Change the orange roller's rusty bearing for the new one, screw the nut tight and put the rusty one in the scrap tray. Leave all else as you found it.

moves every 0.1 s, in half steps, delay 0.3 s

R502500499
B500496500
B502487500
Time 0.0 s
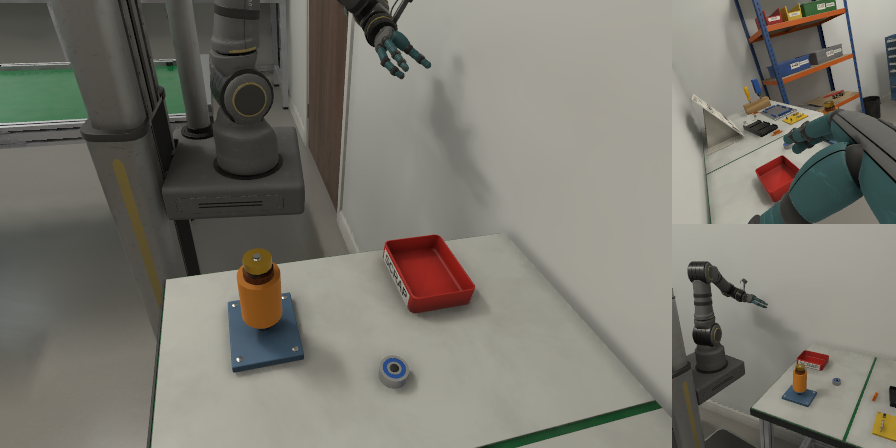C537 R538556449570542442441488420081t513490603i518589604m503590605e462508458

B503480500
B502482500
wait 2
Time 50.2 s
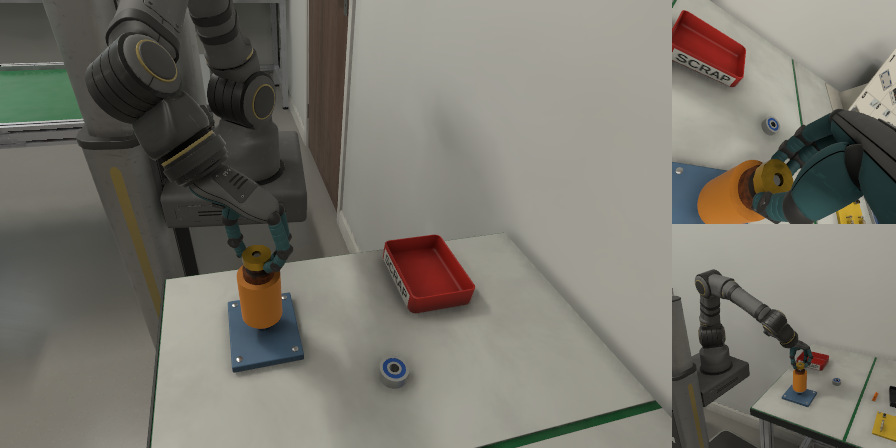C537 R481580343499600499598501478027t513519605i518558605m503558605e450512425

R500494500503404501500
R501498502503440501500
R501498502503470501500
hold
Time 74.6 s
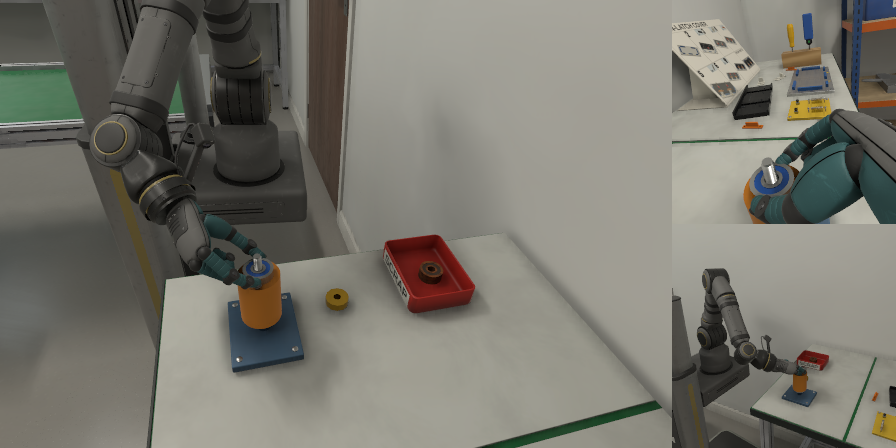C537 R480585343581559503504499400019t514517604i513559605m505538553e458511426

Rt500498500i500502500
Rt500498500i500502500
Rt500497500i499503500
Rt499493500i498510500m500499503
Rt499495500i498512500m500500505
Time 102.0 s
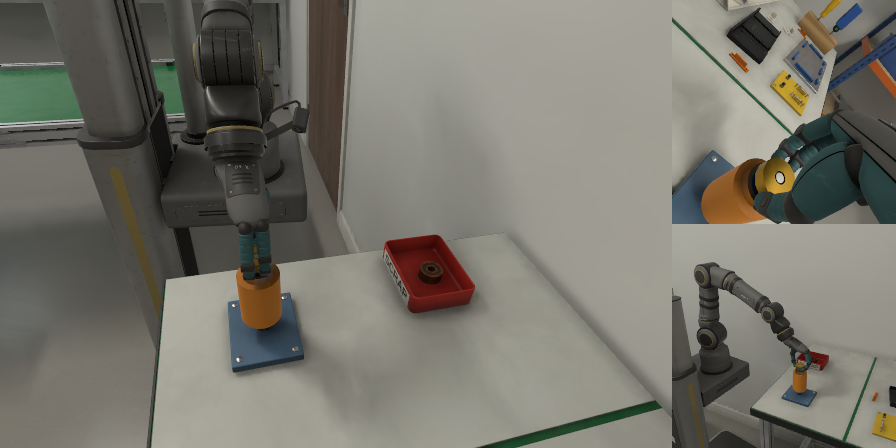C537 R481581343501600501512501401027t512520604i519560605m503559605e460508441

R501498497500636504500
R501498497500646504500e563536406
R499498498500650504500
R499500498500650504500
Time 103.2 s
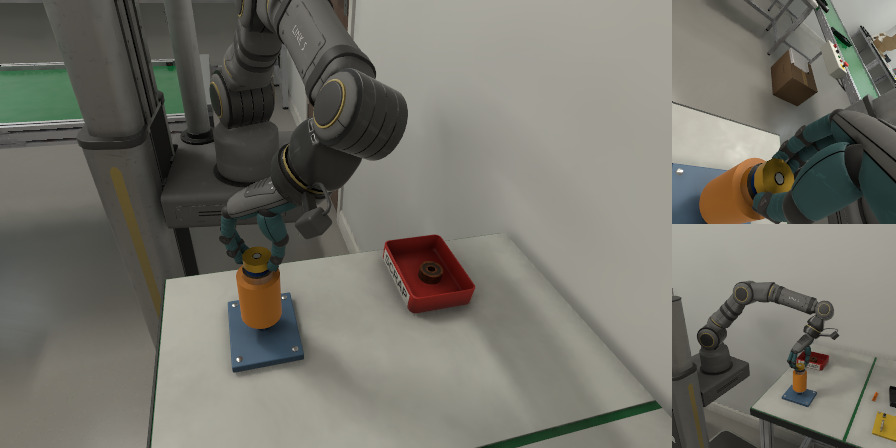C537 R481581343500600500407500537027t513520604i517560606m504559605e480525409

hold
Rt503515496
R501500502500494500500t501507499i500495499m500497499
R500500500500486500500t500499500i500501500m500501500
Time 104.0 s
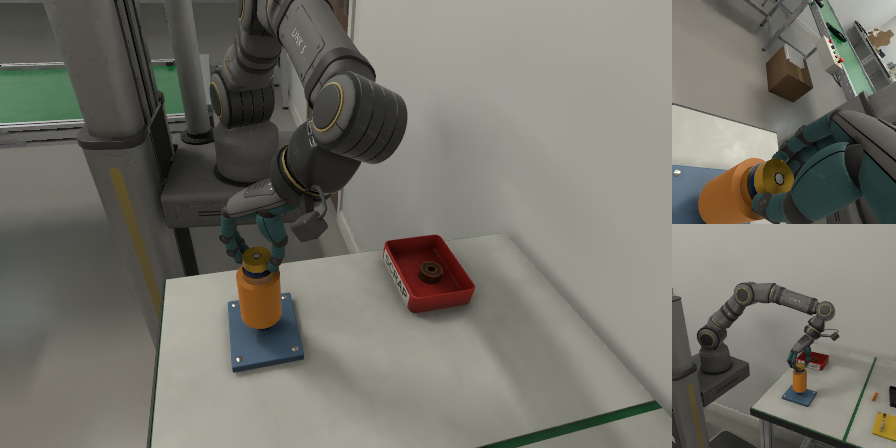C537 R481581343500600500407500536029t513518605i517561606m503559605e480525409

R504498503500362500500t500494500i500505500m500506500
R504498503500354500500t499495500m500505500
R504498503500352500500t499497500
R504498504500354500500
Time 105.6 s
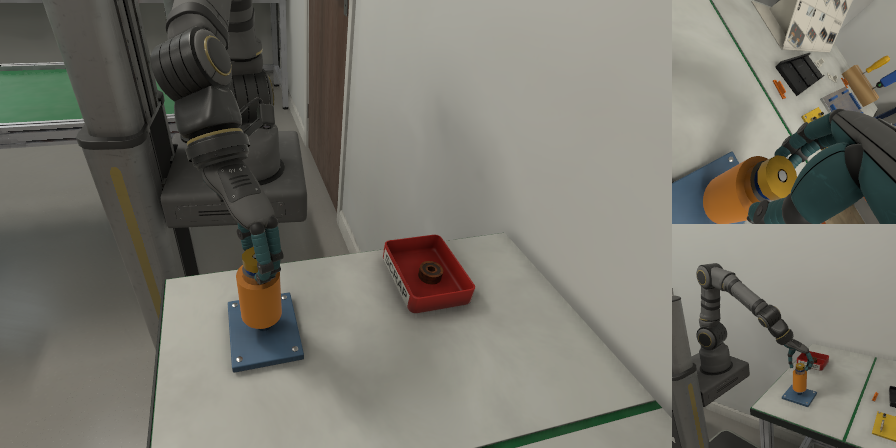C537 R481581344498600501561502421042t512512605i517567606m503566605e460508437

R502500499501352497500e500562377
R501500502502352499500
R498500501504362498500
R498500501504384498500
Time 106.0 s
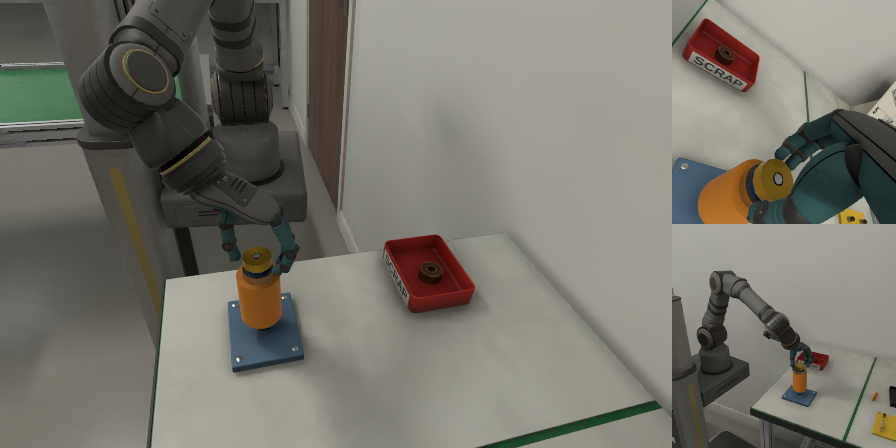C537 R481581343499600499599501490042t512512605i517567606m503567605e462513421

R498500501502416499500
R501500502503452501500
R501500502
hold
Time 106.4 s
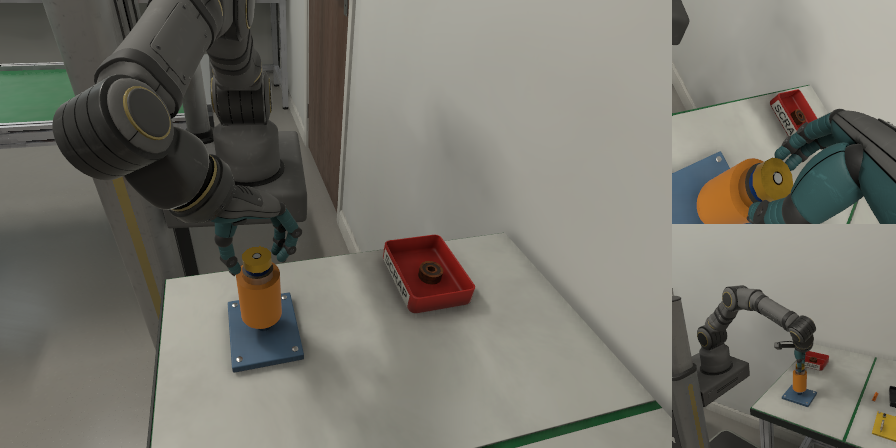C537 R481581343501600499578500562042t512512605i517567606m503567605e463525404

hold
hold
Rt500506500i501495500m500495500
hold
Rt500506500i500494500m500495500
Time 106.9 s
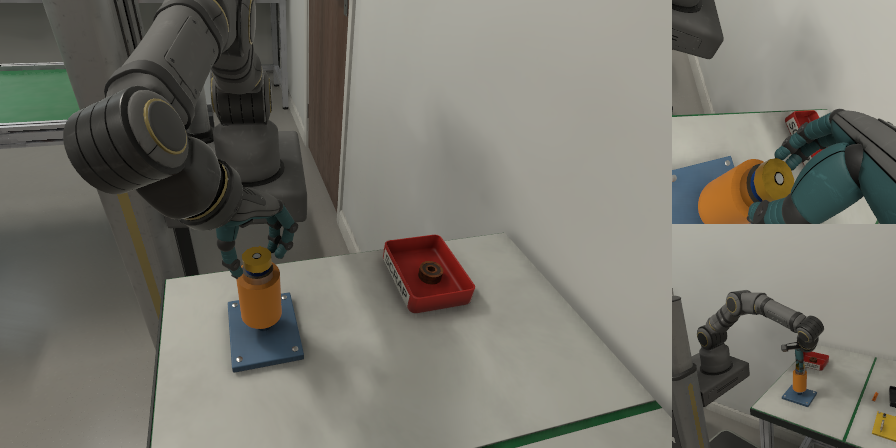C537 R481581343500600500569500573042t512512605i517567606m503567605e464529400

Rt500505500i500494500m500495500
Rt500505500i500494500m500495500
Rt500500499i500498500m500495500
Rt500505499i500496499m500499499
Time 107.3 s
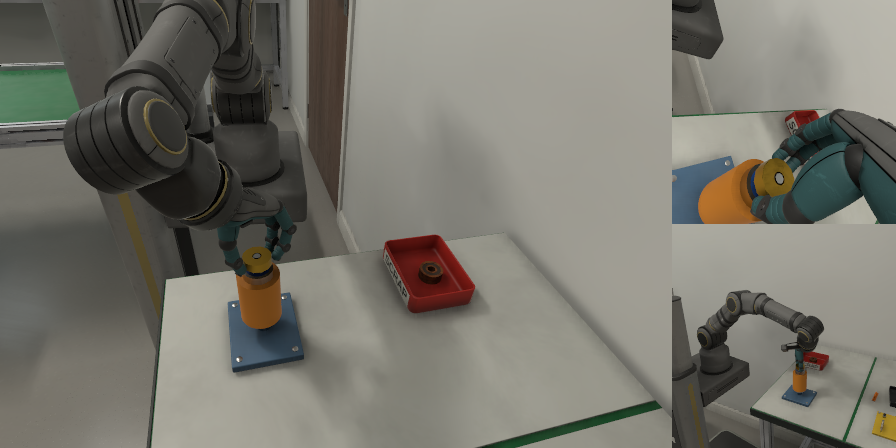C537 R481581343500600500569500573032t513517605i518561606m503562605e464529400

Rt501512497i499492497m500497498
Rt501514497i499491497
Ri499492498
R503498501500510500500m500496499
R503498501498532501500i500491498
R503498501498564501500
R503498501498600501500
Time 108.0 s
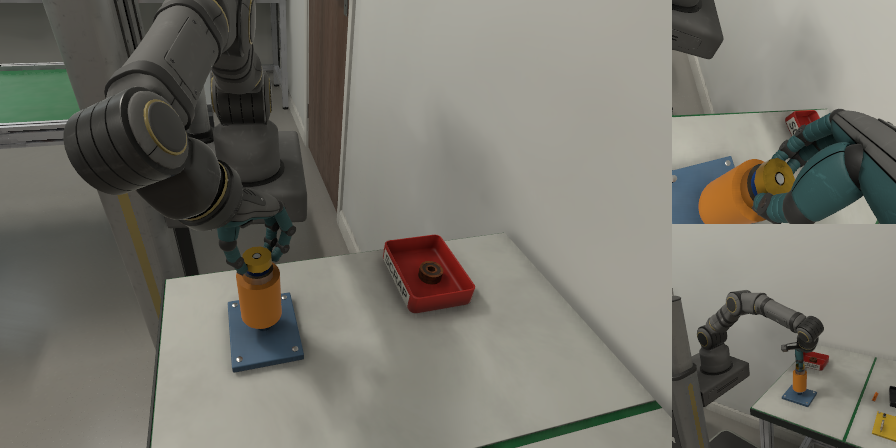C537 R481581343500600500569500572028t513519604i518559605m503559605e464529400

R503498501500628500500t501513497
R503498501499642498500t501514497i499490498
R503498501499648498500t501516496i499489497m501496499
R503498501500648500500
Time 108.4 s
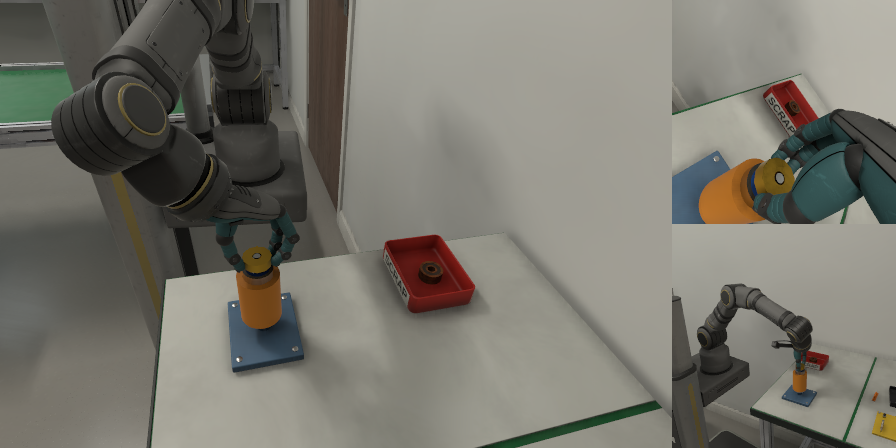C537 R481581343499600500592501539027t512519604i519559605m503559605e462523405

R503500501500644500500t502517496
R502500499498630501500
R502500499498618501500
R502500499498606501500
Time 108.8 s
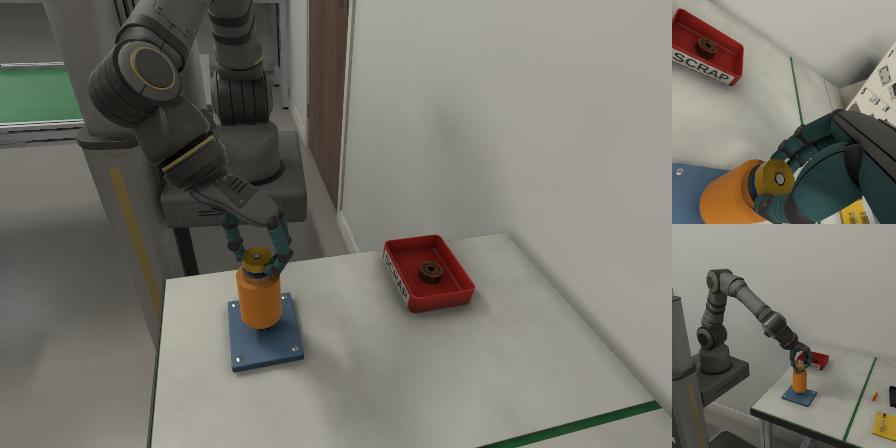C537 R481581343500600501590501456027t511519604i519558605m504559605e461512424

R502500499498598501500
R502498499498590501500t504515496i498488497m500494498
R504498498498588501500
R504500498499596503500
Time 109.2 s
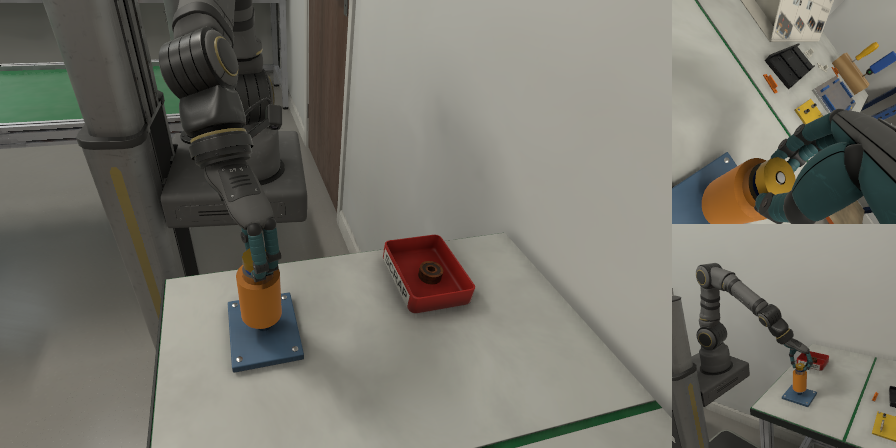C537 R481581343500600501540501408027t511520604i519559605m504560605e460508438

R501498497499604503500
R501498497498614505500
R501498497498628505500
R501498497498640505500
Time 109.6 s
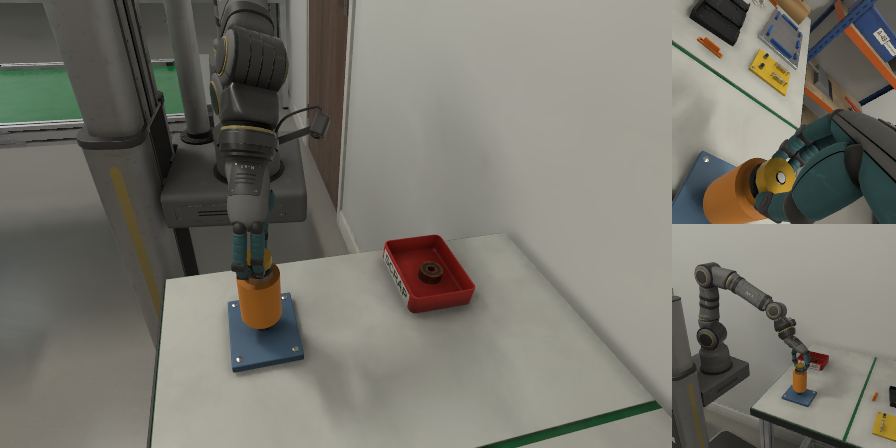C537 R481581343501600501487502401027t512521604i518560605m503560605e460508441

R499498498499648503500
R499498498500650504500e567552396
R499498498502650504500
R500498500502638504500
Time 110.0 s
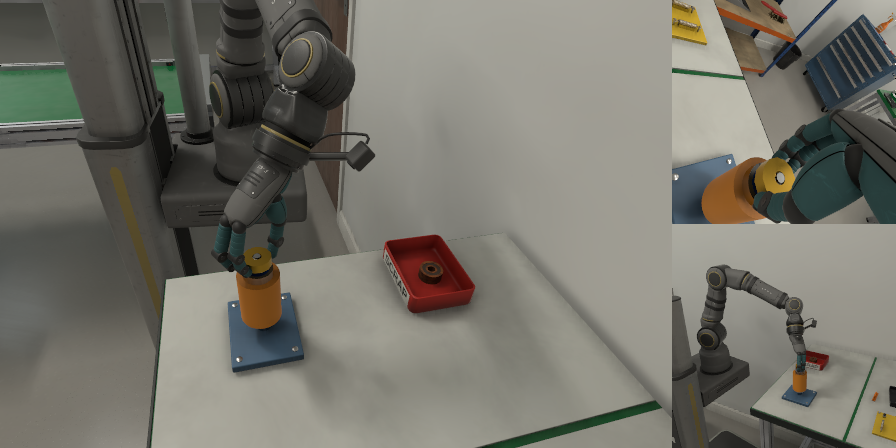C537 R481581343501600500423501436027t513520604i518559605m503559605e467510432

R500498500502614504500
R501498502502580504500
R501498502501546502500
hold
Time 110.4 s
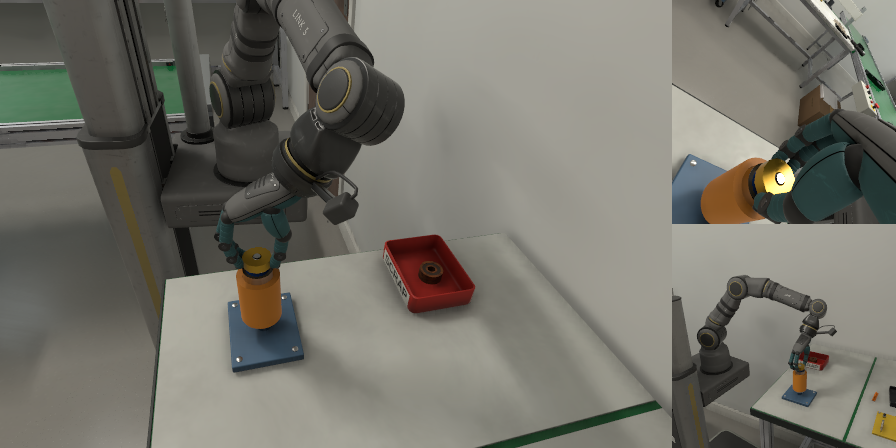C537 R481581343501600500401501515027t513520604i518559605m503559605e478519415

hold
hold
hold
R502498499502494499500t501509498i500494498m500498499
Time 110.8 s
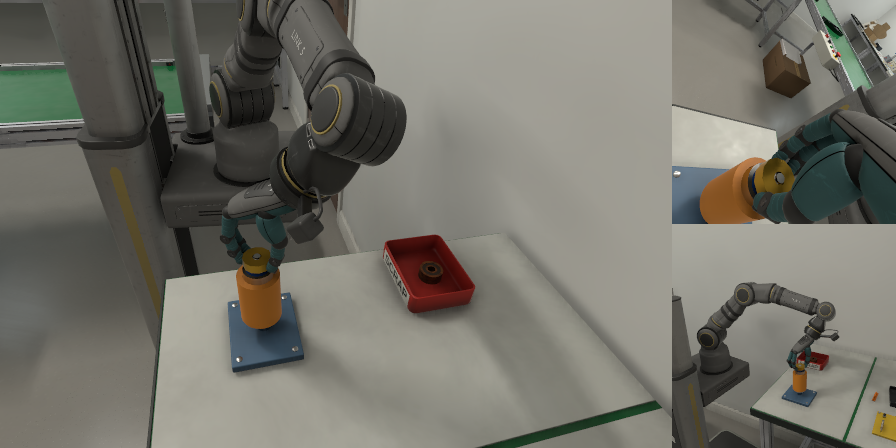C537 R481581343500600500409500541027t513520604i518559605m503559605e480525408

R502498499500486500500t500501500i500499500m500499500
R503498501500466500500t500499500i500501500m500501500
R501498502500444500500t500498500i500501500m500501500
R500500500500410500500t500498500i500502500m500502500
R503500501500382500500t500497500i500502500m500503500
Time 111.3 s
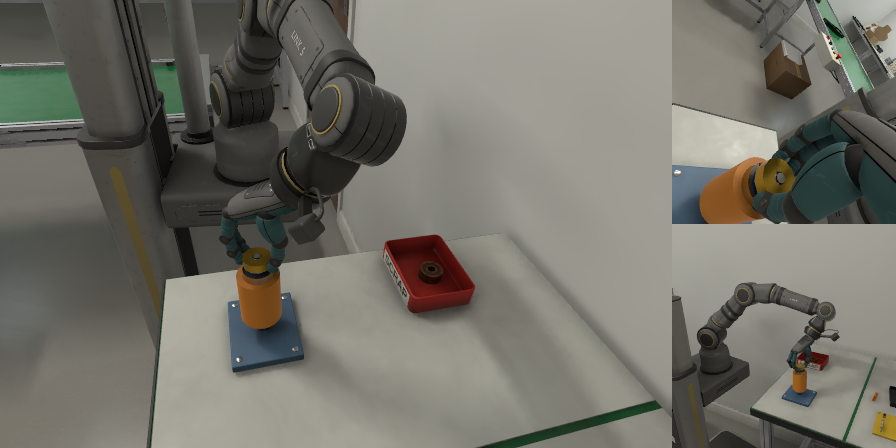C537 R481581343500600500408500539028t513519604i518560605m503559605e480525408

R504498503500362500500t499494500i500505500m500505500
R504498503500354500500t499495500
R504498503500352500500t499497500m501503500
R504500503500354500500t500499500
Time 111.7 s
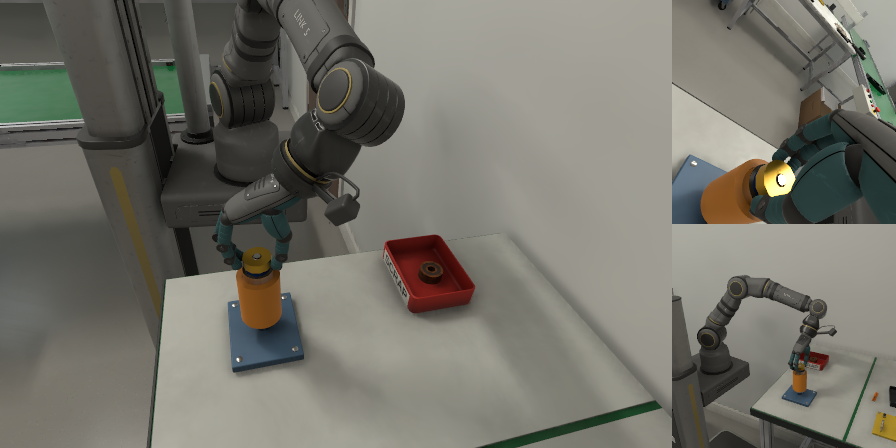C537 R481581342501600500400501495033t513516605i518562605m503562605e477518418

R502498504498366501500
R502498504497380499500
R502498504499392498500
R500498500499402498500
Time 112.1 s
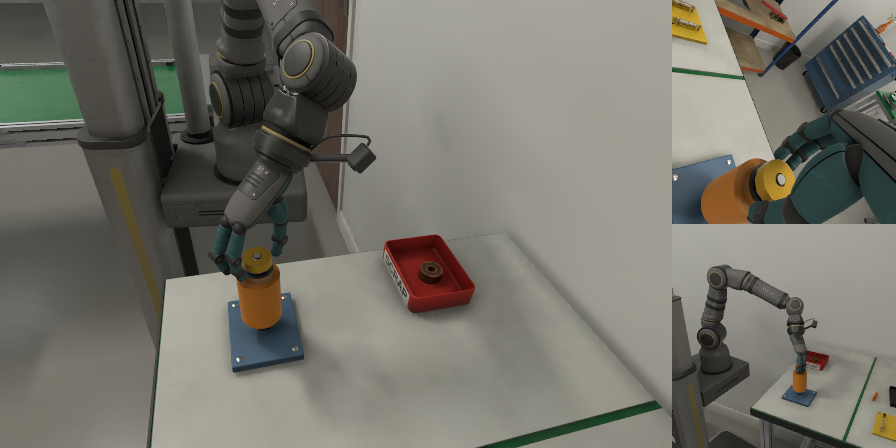C537 R481581343500600501439501421041t513512605i518566605m503566605e466509433

R499498498497408499500
R498498496497412499500
R499498498499408498500
R501498497499400498500
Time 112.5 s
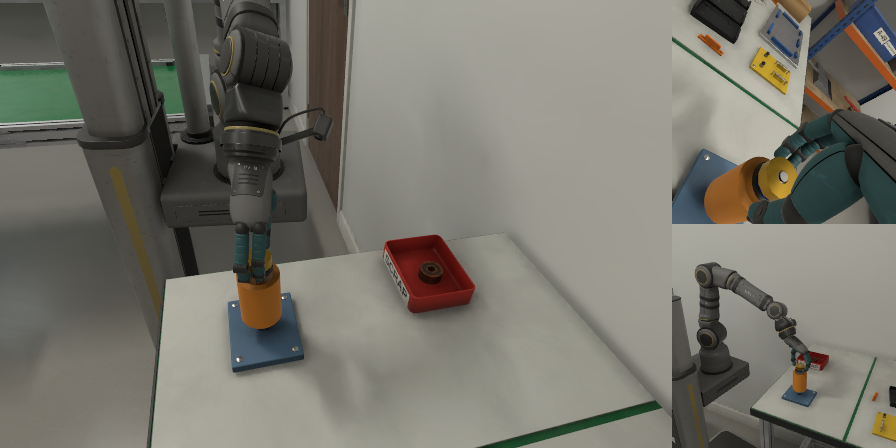C537 R481581344499600502502502400041t513512605i518566605m504566605e460508441

R503496496498390496500
R504496498498376496500e510522417
R502496499498364496500
R500498500501356497500
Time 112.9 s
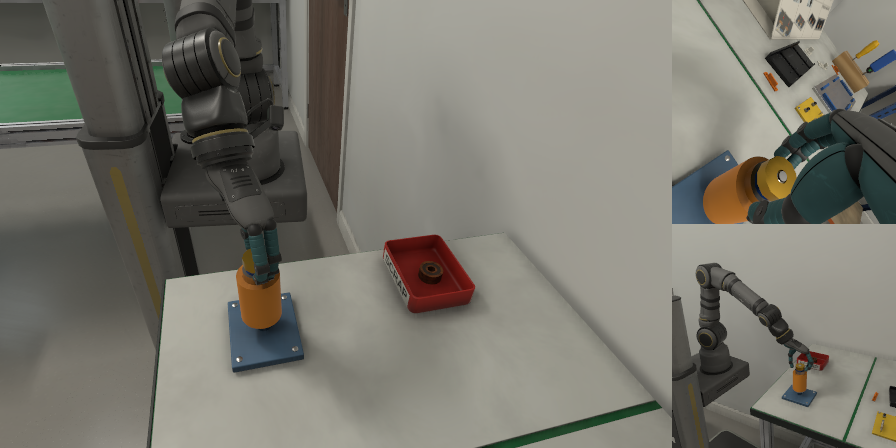C537 R481581344499600501553502415041t513512605i518566605m504566605e460508438

R500500500501352497500
R500500500502350499500
R498502501502356499500
R498502501504378498500
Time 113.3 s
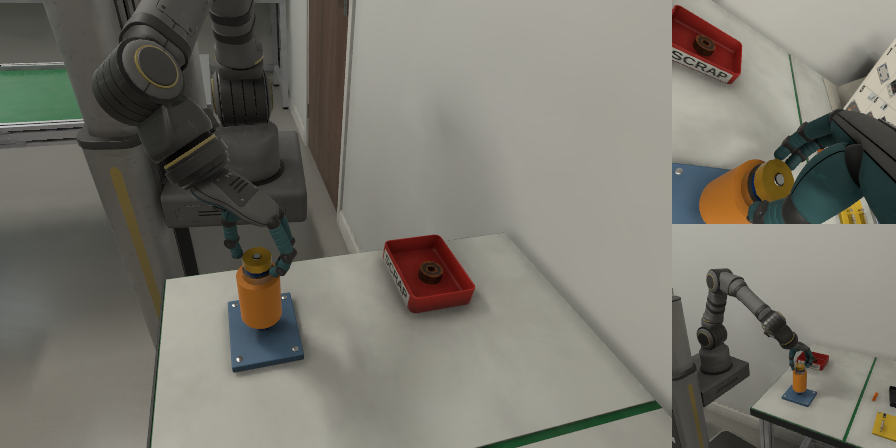C537 R481581343499600499597501474041t513512605i518566605m504566605e462513422

R498502501504408500500
R501500502503446501500
R501500502
hold
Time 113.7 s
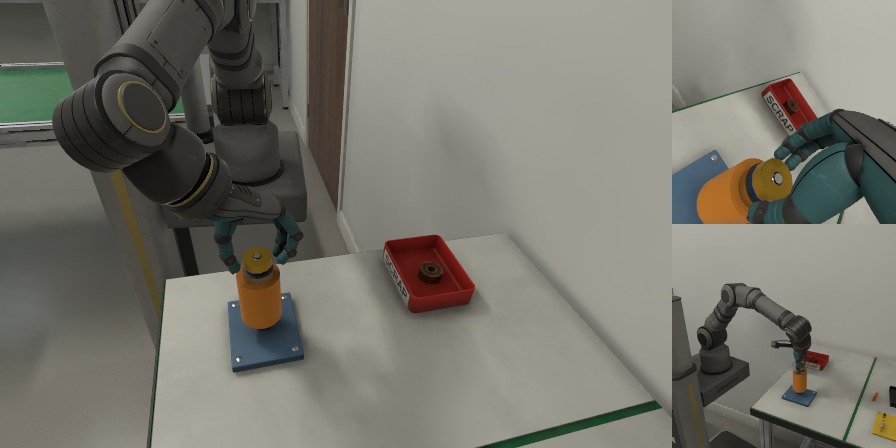C537 R481581343500600499584500554041t513512605i518566605m504566605e463524404

hold
Rt500501500i500499500
Rt500506500i500495500m500495500
hold
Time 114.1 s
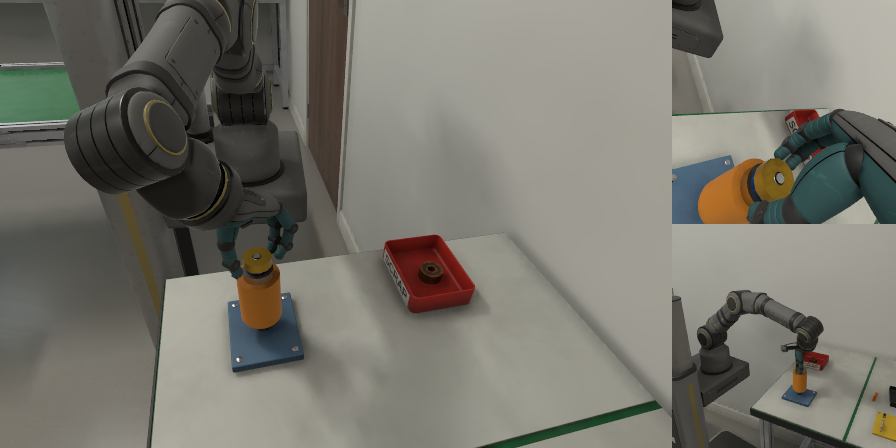C537 R481581343500600500569500573041t513512605i518566605m504566605e464529400

Ri500495500
Rt500505500i500495500m500495500
Rt500504500i500495500m500495500
Rt500499500i500499500m500495500
Rt500504499i500497499m500499499
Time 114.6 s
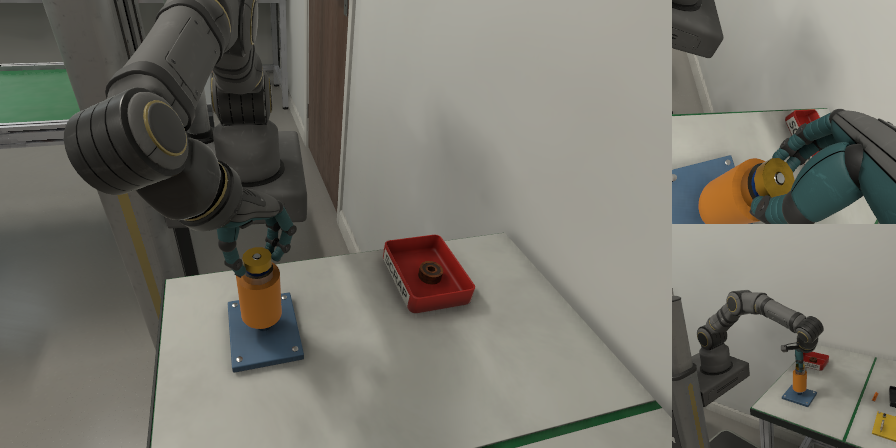C537 R481581343500600500569500572032t513517605i518561605m504561605e464529400

Rt500511498i500494499m500498499
Rt501518495i499490497m500497498
Ri499489498m500495499
R503498501500516500500t501517496i499488497m500494498
R503498501500540500500
R503498501500576500500t501516496
R503498501498610501500
R504498500498634501500
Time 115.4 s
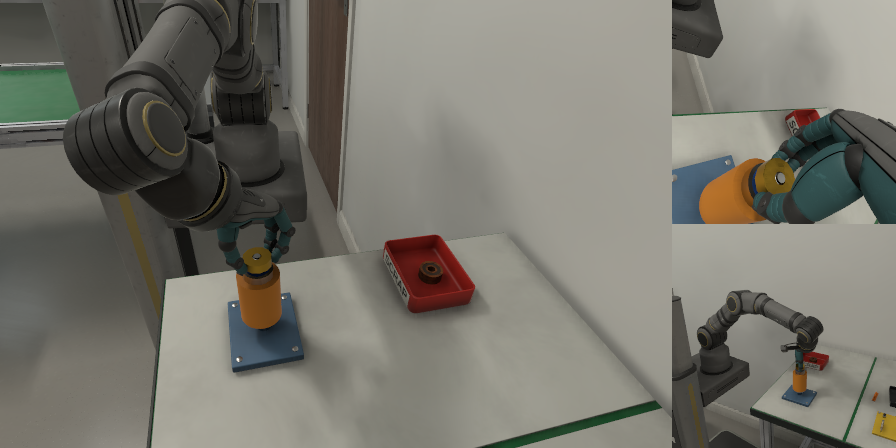C537 R481581343500600500570500571027t513520604i518559605m504559605e464528400

R504498500500644500500
R503498501500648500500
R503498501500648500500
R502498499498640501500
